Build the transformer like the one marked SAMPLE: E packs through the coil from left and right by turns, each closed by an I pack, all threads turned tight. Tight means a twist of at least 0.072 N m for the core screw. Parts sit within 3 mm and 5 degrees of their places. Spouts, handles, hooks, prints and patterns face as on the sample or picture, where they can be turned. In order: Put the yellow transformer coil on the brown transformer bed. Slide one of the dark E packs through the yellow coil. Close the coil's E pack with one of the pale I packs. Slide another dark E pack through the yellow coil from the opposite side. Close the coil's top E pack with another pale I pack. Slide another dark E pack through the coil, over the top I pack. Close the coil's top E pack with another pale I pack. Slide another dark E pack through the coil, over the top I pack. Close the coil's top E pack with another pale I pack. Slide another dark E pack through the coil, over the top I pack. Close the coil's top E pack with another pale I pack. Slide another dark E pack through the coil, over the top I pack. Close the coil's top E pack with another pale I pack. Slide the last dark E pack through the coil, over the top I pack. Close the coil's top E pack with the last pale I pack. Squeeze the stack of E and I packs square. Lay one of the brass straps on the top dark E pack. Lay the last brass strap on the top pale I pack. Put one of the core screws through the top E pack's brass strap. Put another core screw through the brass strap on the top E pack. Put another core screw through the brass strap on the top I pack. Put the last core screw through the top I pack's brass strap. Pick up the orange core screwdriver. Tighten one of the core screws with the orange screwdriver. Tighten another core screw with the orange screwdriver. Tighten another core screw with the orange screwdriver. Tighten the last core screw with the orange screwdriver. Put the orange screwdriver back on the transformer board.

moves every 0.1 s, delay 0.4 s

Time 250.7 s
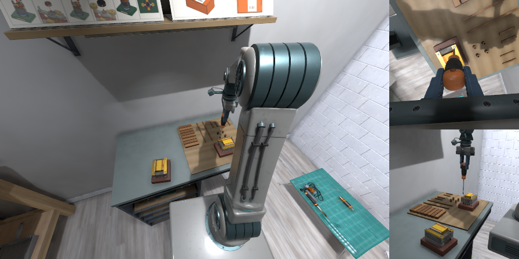C547 R541618376500600499484501599031e532525297

R500499500501465500500
R499500500500485500500
hold
hold
hold
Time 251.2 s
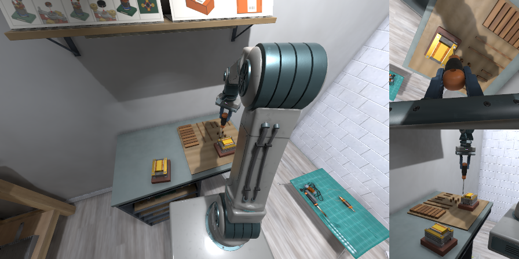C547 R541619376500600500415500552031e533525297

R499503499
R499505499
R499505499
hold
hold
hold
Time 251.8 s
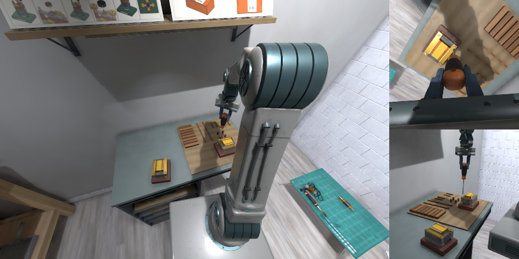C547 R541620376500600500412500547031e533525297

R499500500
R499501500
R499502500
R500504500
R500505500
R500505500
R499504500500499500500
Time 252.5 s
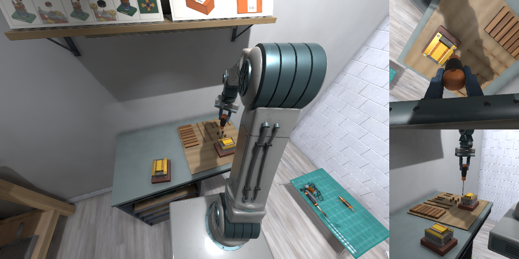C547 R540621376500600500412500547031e533525297

hold
hold
hold
R500504500500523500500
R500504500500545500500
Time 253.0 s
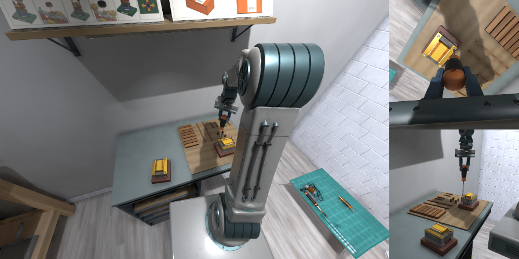C547 R540622376501600500412500547031e533525298

R500504500500557500500
R500504500500558501500
R500504500500558501500
R499504501500558500500
R499504501500559500500
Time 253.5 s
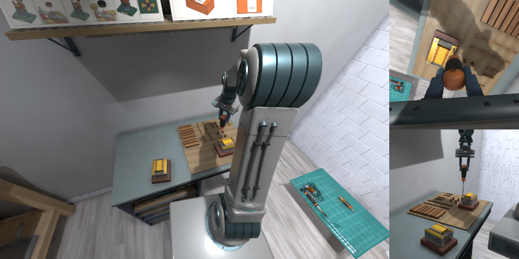C547 R540622376501600500443500582031e532525298

R499504500500559501500
R500504500500558501500
R500504500500558501500
R499504500500559501500
R499504500500559501500e491502503
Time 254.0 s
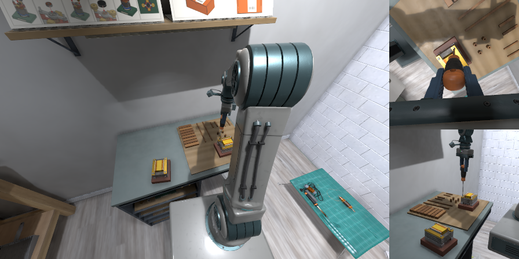C547 R540622376501600500539499592031e530525299

R500504500500558502500
R499504500500558502500
R499504500500558501500
R499504500501559501500
R499504500501559501500
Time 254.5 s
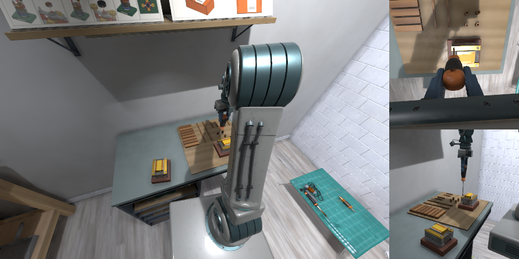C547 R540622377501600500597499526031e527525299

R499504500501559502500
R499504500501558501500
R499504500501558501500
R499504500501558501500
R499504500501559501500
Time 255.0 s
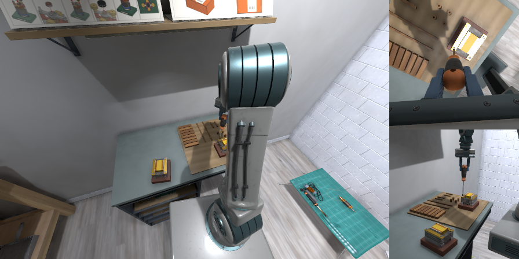C547 R540622376501600500574500433031e524526299

R499504500501559501500e486503502
R499504500501558501500
R499504500501558500500
R499504500501555500500
R499504500501536500500
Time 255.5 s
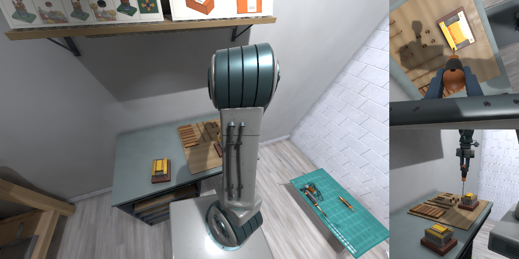C547 R540622376500600500483500401031e520526300

R499504500501516500500
hold
hold
R500500501
R500497501500496500500
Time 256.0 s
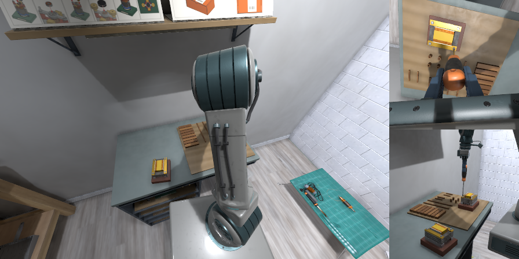C547 R540622376501600501417501444031e514528301

R500497501500478500500
R501498500500457500500
R501500500500446500500
R501500501499443500500
R500500501499443500500
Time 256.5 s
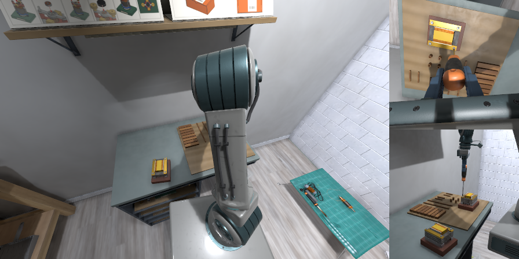C547 R540621376501600501423501437031e515527299

R500500501499443500500
R500500500500443500500
R500499500500443500500
R500499500500443500500
R500500501499443500500
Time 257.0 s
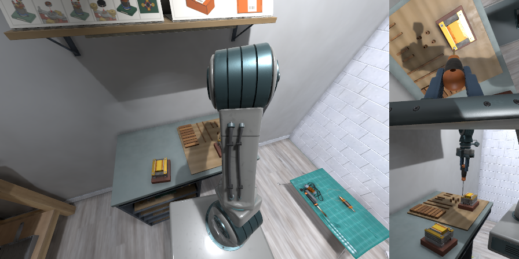C547 R540621376500600501499501400031e520526299

R500500501499443500500
R500500500500443500500
R499500500500443500500
R499500499500443499500
R499499500500443499500e502500500
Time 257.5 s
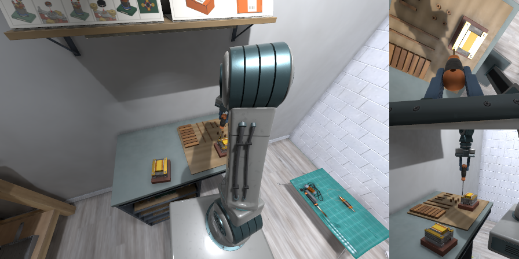C547 R540621376499600500583501444031e525525299

R500499500500443500500
R500500500500443500500
R500500500500443500500
R500500499500443499500
R500499499500443499500
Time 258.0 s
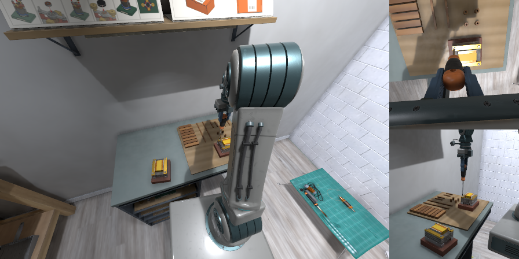C547 R540621376500600500592500539031e527525298

R500500499500443499500
R500500500500443500500
R500500500499443500500
R501500500500446500500
R501502500500465500500
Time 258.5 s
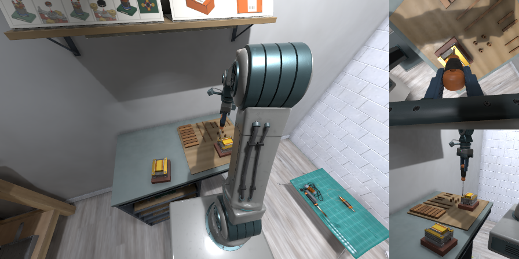C547 R540621376500600500518500598031e530525298

R500504499500489500500
R499504500500519500500
R499503500500542500500
R500503500500555501500
R500503500500558501500
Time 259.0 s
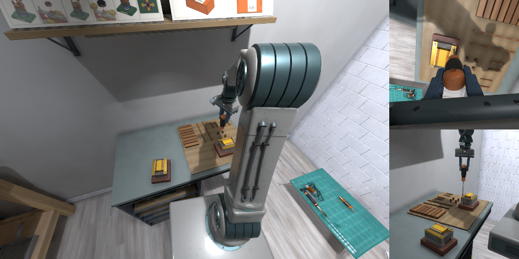C547 R540622376500600500442500581031e532525298

R500502500500558501500
R499502500500558501500e491501503
R499502501500558501500
R499502501500558501500
R499502500500558501500
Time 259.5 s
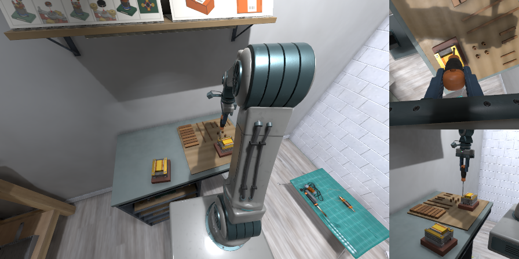C547 R540622376500600500514499599031e531525298

R500502500500558501500
R499502500500558501500
R499502500500559502500
R499502500501559502500
R499502500501558502500
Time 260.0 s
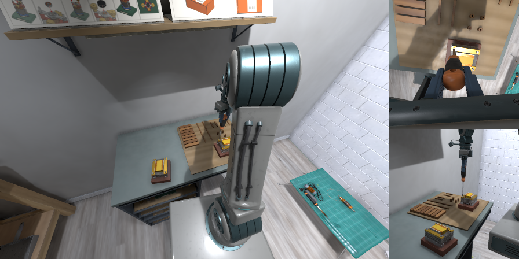C547 R540622377501600500594499534031e527525299

R499502500501558501500
R499502500501558501500
R499502500501558501500
R499502500501558501500
R499502500501558501500
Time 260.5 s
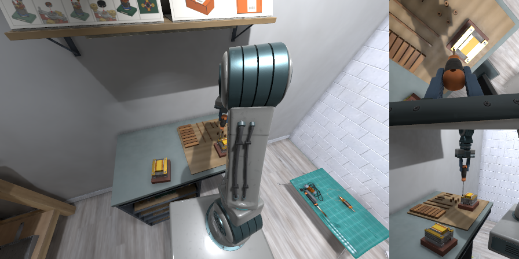C547 R540622376500600500585500447031e524526300

R499502500501558501500e488503501
R499502500502558501500
R499502500502558501500
R499502500501558501500
R499502500501555501500
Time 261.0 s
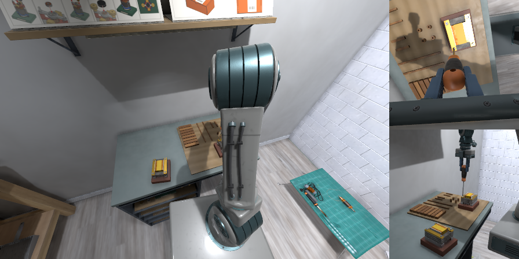C547 R540622376500600500492500400031e519526300

R499502501501536500500
R499502500501516500500
hold
hold
hold
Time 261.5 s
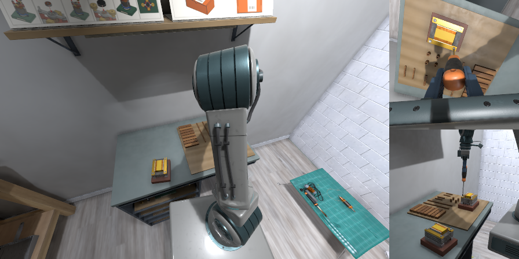C547 R540622376500600501420501441031e514528300

R499499501
R500497501500496500500
R500497501500478500500
R500499500501458500500
R501500500500446500500
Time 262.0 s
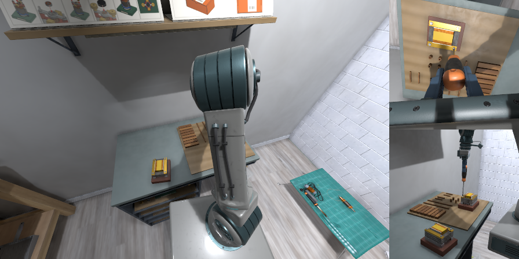C547 R540622376501600501416501446031e513528300

R501500501500443500500
R500500501499443500500
R500500501500443500500
R500500501500443500500
R500500501500443500500
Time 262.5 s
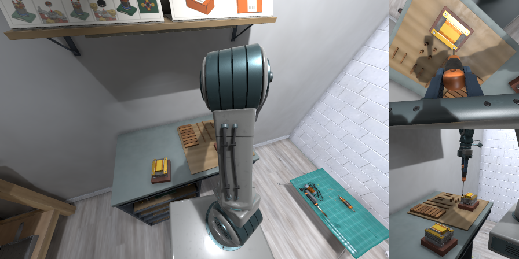C547 R540621376500600501469501405031e518526299

R499500501500443501500
R499500501500443501500e504499501
R499500501500443501500
R499500500500443500500
R499500500499443500500
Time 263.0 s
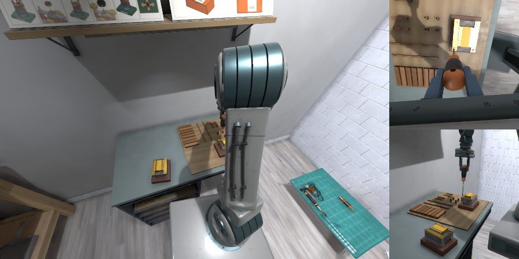C547 R540621376500600501555501416031e523526299

R499500499499443500500
R499500499499443500500
R499500500500443501500
R499500500500443501500
R499500500499442500500
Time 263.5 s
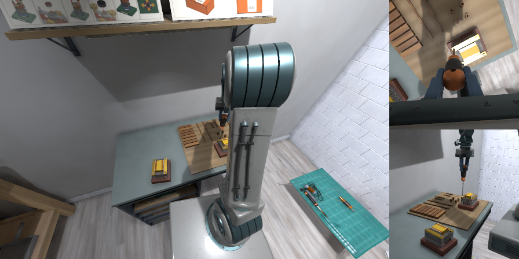C547 R540622377500600501600500500031e525525299

R499500499500442500500
R500500499500443500500
R500500499500443500500
R500500500500443500500
R500500500500443500500
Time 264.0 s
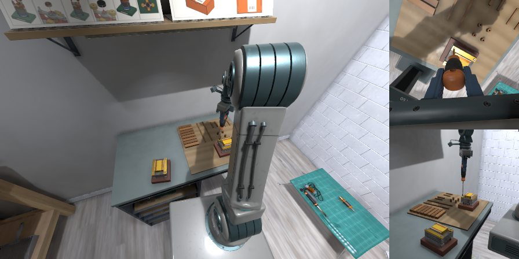C547 R540622376500600500545500589031e529525298

R500500500500447500500
R500502500500465500500
R500504500500489500500
R500504500500519500500
R500503500500542501500
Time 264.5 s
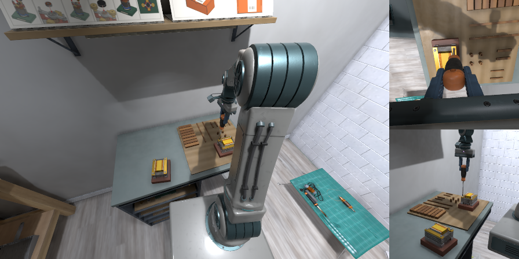C547 R540622376500600500452500588031e532525298

R500503500500555501500e492502503
R499503500500558501500
R499503500500559501500
R499503500500559501500
R500503501500558502500
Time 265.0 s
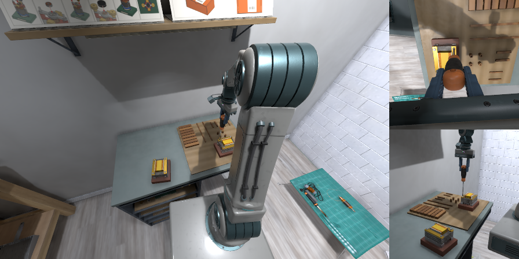C547 R540622376500600500474500597031e532525299

R499503501499558501500
R499503500500558501500
R499503500500559501500
R500503500501559502500
R499503500500558502500
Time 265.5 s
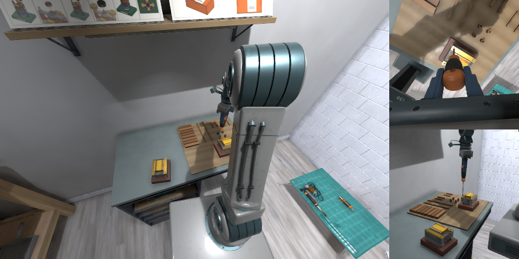C547 R540622377500600500567499575031e528525299

R499503500500558502500
R499503500501558502500
R499503500501558502500
R499503500501558501500e489502502
R498503500501559501500
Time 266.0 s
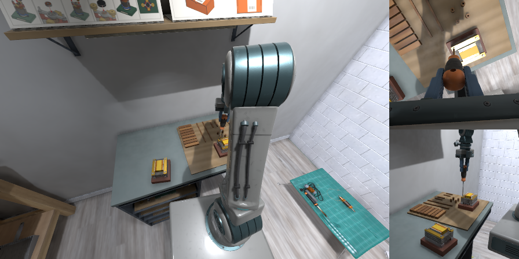C547 R540622377500600500597500475031e525526300

R498503500501559501500
R499503500501558502500
R500503500501558502500
R499503500501559501500
R498503500501559500500
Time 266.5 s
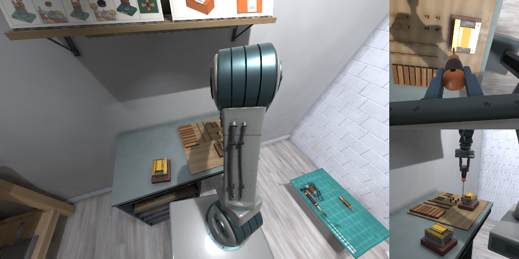C547 R540622376501600500531500405031e520526300

R498503500501558500500
R499503500501554501500
R499503500501536501500
R499503500501516500500
R499503500501504500500
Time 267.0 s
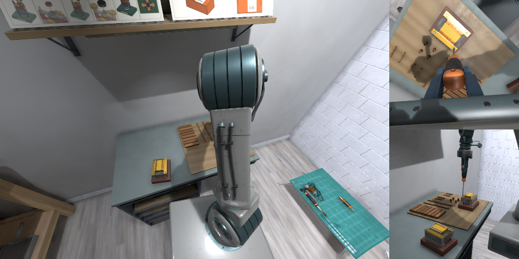C547 R540622376501600500438501422031e515528301

hold
hold
R500500501
R500497501500497501500
R501497501500479501500
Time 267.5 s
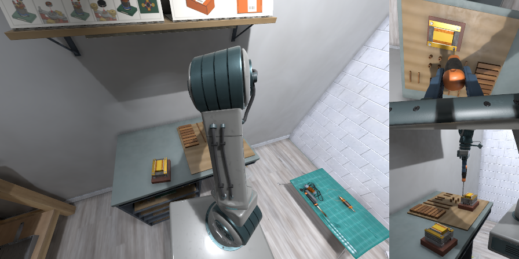C547 R540622376501600501416501445031e512528301

R501498501500458500500
R501500500500446500500
R500500500500443500500
R500500501500443500500
R500500501500443500500e507499500
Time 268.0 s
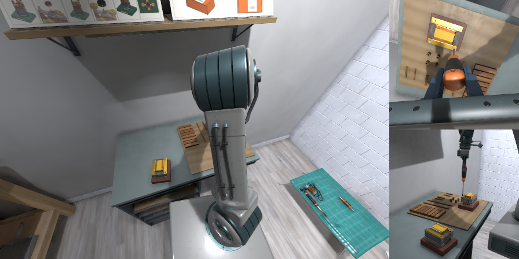C547 R540622376500600501428500431031e514528300

R500500501500443500500
R499500501500443500500
R499500501500443500500
R500500501500443501500
R499500501500443501500
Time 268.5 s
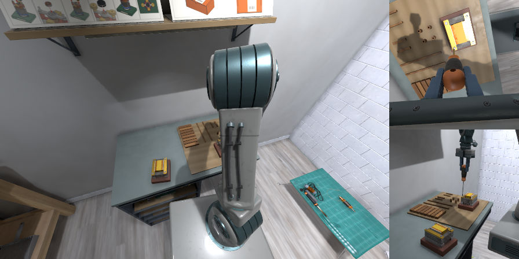C547 R540622376500600501518501402031e520526299

R499500500499443500500
R499500499499442500500
R499500499499443500500
R500500499499443500500
R499500499499443500500
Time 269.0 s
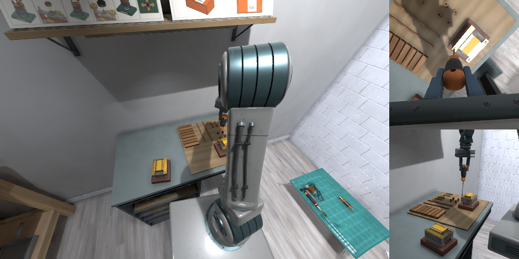C547 R540622377499600501592501461031e524526299

R499500499499443500500
R499500499499443500500
R500500499499443500500
R500500500499443500500
R500500500500443500500
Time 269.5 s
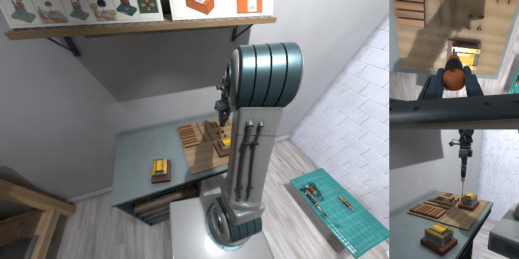C547 R540621377500600501583500556031e527525299

R500500499500443500500e501499499
R500500499500443500500
R500500500500446500500
R501502500500465500500
R501504500500489500500
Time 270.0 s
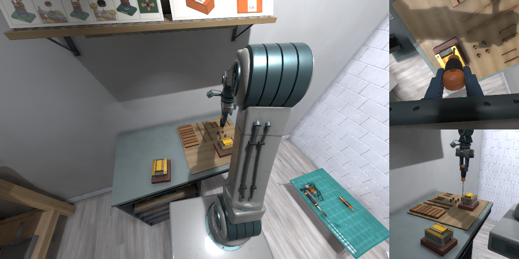C547 R540622376500600500498500600031e530525298

R499504500500519500500
R499503500500542500500
R499503500500555501500
R500503500500558501500
R499503500500558501500
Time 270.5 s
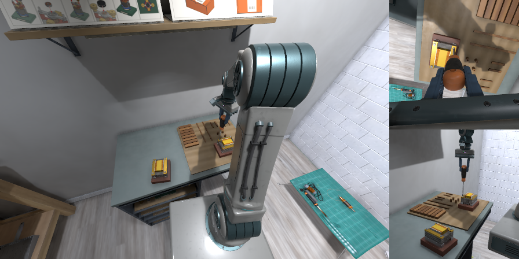C547 R540622376501600500444500583031e531525299

R499503501500558501500
R499503501500559501500
R500503500500559502500
R500503500500558502500
R499503500500558502500
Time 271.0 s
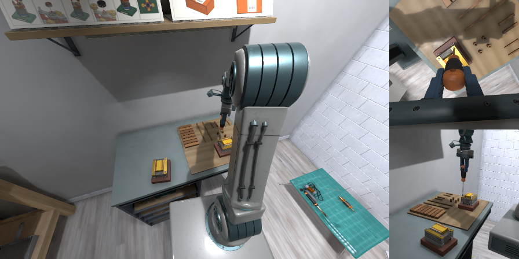C547 R540622376501600500533499595031e529525299

R499503500500558501500
R498503500500559501500
R499503500501559502500
R499503500501558502500e490502502
R499503500501558502500
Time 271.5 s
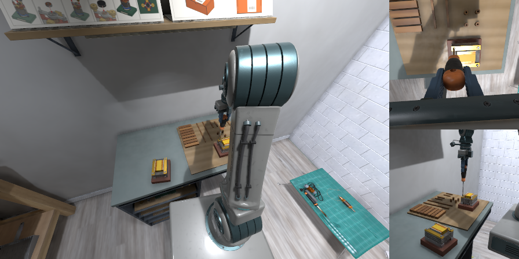C547 R540622377500600500599500514031e526526300

R498503500501558501500
R499503500501559501500
R499503500501558502500
R499503501501558501500
R498503500501558501500
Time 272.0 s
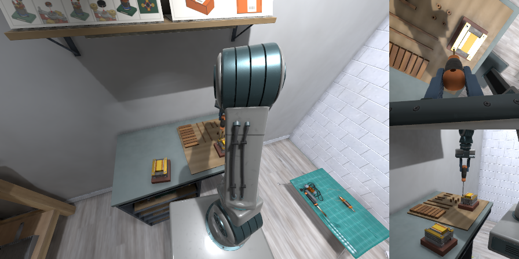C547 R541622376500600500566500425031e522526300

R499503500501559501500
R499503500502559501500
R499503500501558501500e483505503
R499503500501554500500
R499503501501536500500
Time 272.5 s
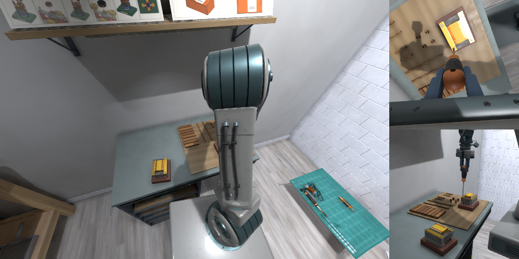C547 R540623376500600500483500401031e518527300

R499503500501516500500
hold
hold
R500503501
R500502501
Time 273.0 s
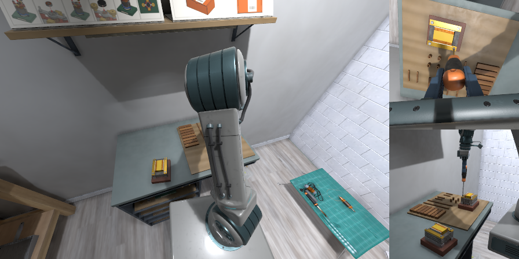C547 R540622376500600501417501444031e511529301

R500499501
R500497501500489500500
R500498501500468500500
R501499500500451500500
R501500500500444500500
R500499501500443500500
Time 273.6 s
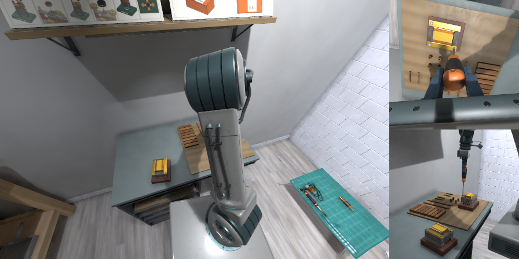C547 R540622376500600501416501445031e511529301

R500500501500443500500
R500500501500443500500
R500500501500443500500
R500500501500443500500
R500500501500443500500
